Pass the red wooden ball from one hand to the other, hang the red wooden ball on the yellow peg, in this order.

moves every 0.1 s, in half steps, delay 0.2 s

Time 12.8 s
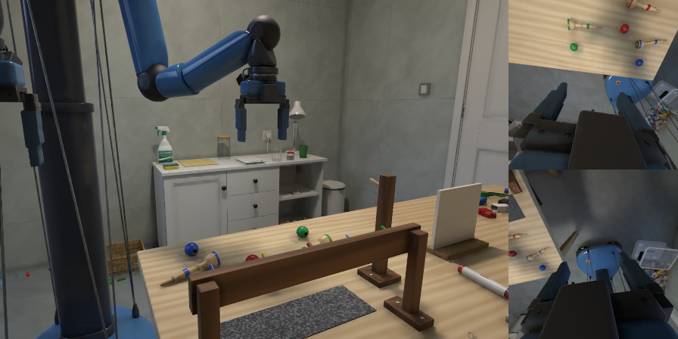C512 R413522351500600500408500462094e354478402 L506522433500600500408500462094e436487464

hold
B500502500
B499506501
B497512502
B495519502
B494525503
B494530504
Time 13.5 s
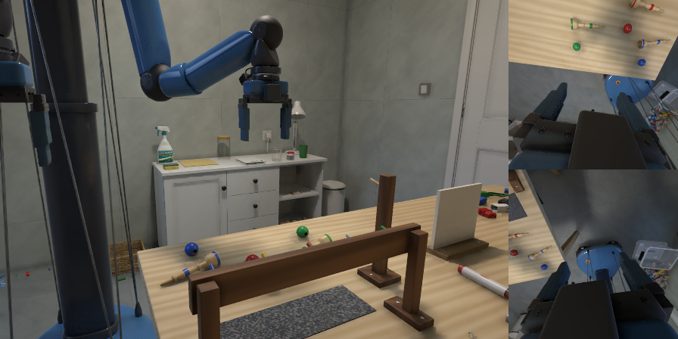C512 R416522353500600500408500462094e356478404 L508521435500600500408500461094e438487466

B493535504
B491539504
B490542505
B490544505
B490546505
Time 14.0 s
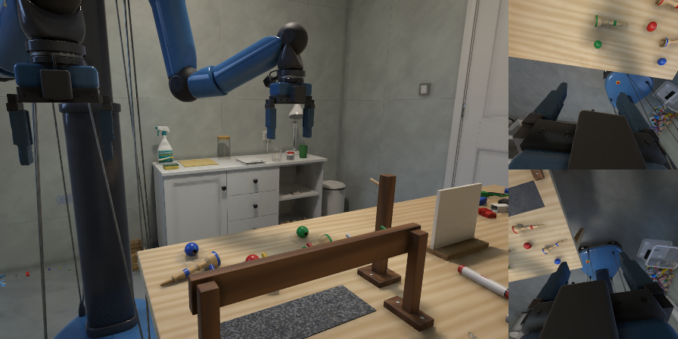C512 R434522365500600500408500460094e372478414 L525522449500600500408500460094e453487478

B489547506
B489548506
B490548505
B490547505
B490544506
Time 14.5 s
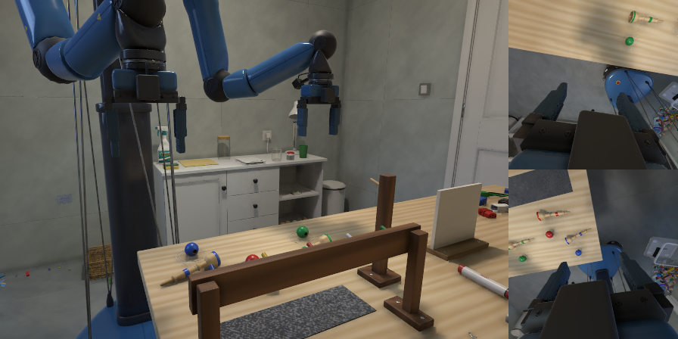C512 R459522382500600500409500458094e395478430 L547522468500600500409500458094e474487495

B491540505
B492537504
B492533504
B493528504
B495523503
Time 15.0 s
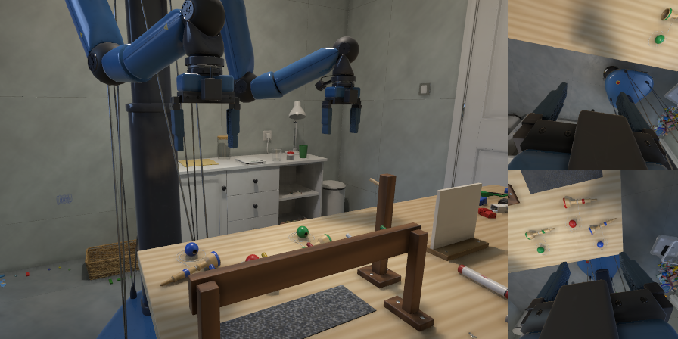C512 R480522398500600500410500456094e415478444 L567522486500600500410500456094e494487511

L498498499 B497518502
B498511501
R497500497 B499505500
hold
hold
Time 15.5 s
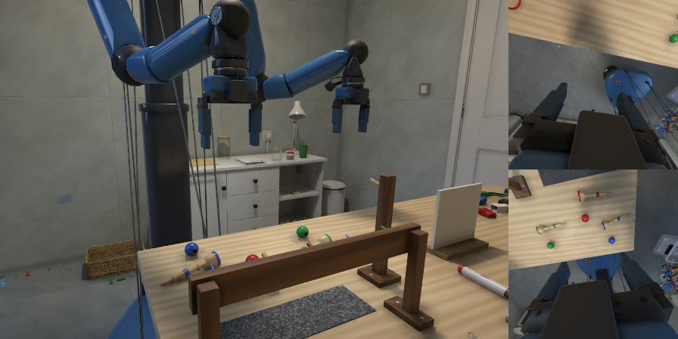C512 R489522405500600500410500456094e425478452 L576522493500600500410500456094e503487519

hold
hold
hold
hold
hold
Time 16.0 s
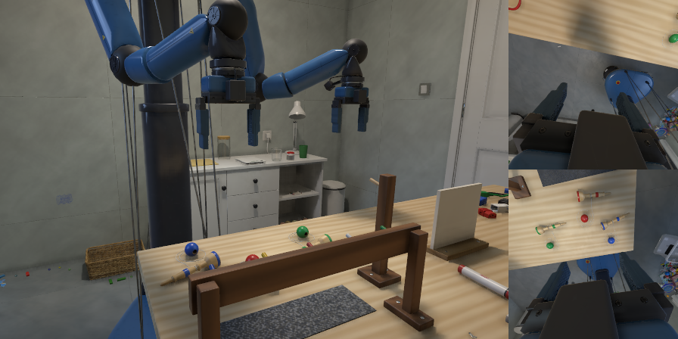C512 R488522404500600500410500456094e426478452 L575522493500600500410500456094e504487519

hold
hold
R498502499501498496500 L500500485500506500500
R495504497503494491500 L501504470500512500500
R490506495506488486500 L501508448500520500500
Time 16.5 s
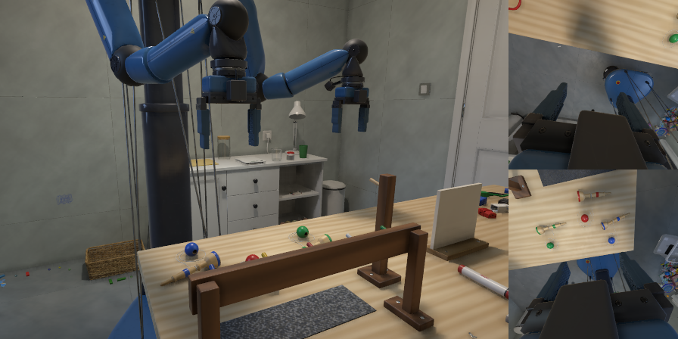C512 R488522404500600500410500456094e426478452 L575522493500600500410500456094e504487520

R486508494506484479500 L498512425500528500500
R483506493507482475500 L494514412500532500500
R481506491506480473500 L488512407500534500500
R481502491502480472500 L483512405499534498500
R483498493499482471500 L478512406498534499500
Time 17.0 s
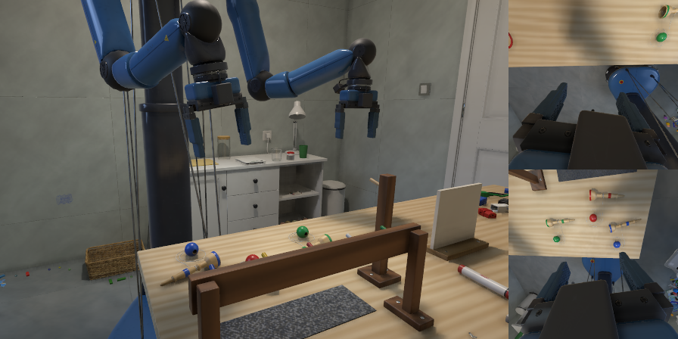C512 R485523403518598507419519444094e418481453 L574525474500600501402500479094e507486514

R484492495499484469500 L472512408498534501500
R482488495497486470500 L466512408498534501500
R482486495494486468500 L461510407498534501500
R481484493493488469500 L456508411500534500500
R481478493491490469500 L449510415500532500500
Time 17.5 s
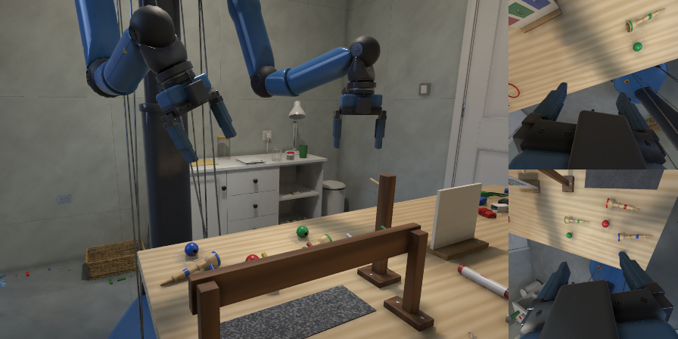C512 R480522401544589510438539432094e408485457 L566529448500600500401500512094e510483504

R483474493489490470500 L445510416498532501500
R481472493487492471500 L442508419498532501500
R479470494487494471500 L437506425498532501500
R479466494485496471500 L432506427498532501500
R479464494482496470500 L427506432500530500500
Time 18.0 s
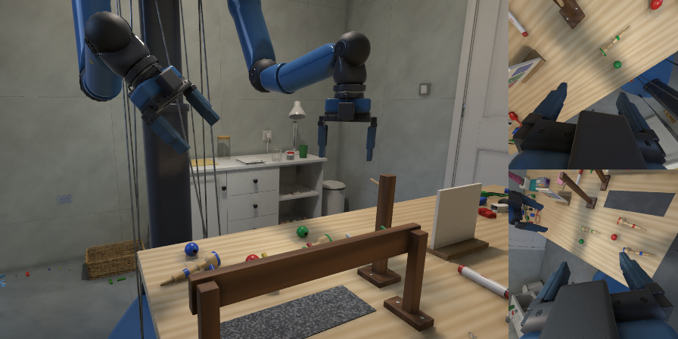C512 R475515399568573507458546422094e399487464 L551531424500600501410500543094e509480493

R477462492481498470500 L424506435500530500500
R475458493479500473500 L422506438498530501500
R475458493480502475500 L419504441498530501500
R477462492480502477500 L417504446500530500500
R482470495485502484500 L412504452500530500500
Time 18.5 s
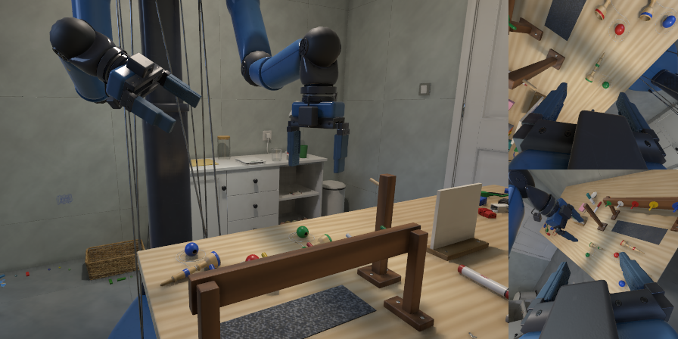C512 R468504397585553496471540413094e393488472 L530533406500600500426500568094e504476482

R489480497491502490500 L411504456498530501500
R496490499496500495500 L413504462498528501500
L421502468501526502500
L440502476501520502500
L462500484498512501500
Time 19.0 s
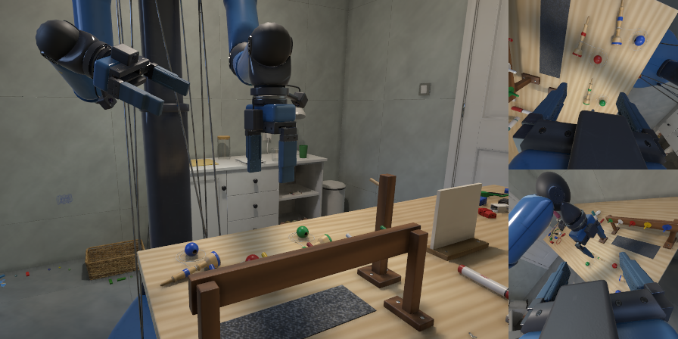C512 R465498396590542491475534409094e391489477 L505535394501600500448500586094e496472473

L481500493
R501500502
hold
hold
hold
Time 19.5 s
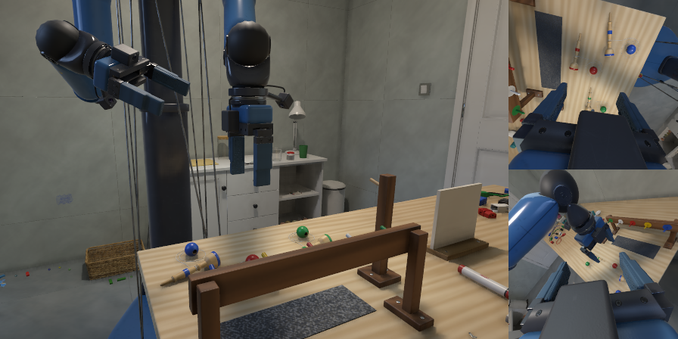C512 R465498396590542491475534410094e391489477 L498535391500600500455500590094e492470470

hold
R500502500 L500502500
R500512500e500514500 L501512502e500514500
R500528500e500530500 L500526500e500530500
R500540500e501540502 L500540500e500540500
R500548500e499540502 L500550500e499540498
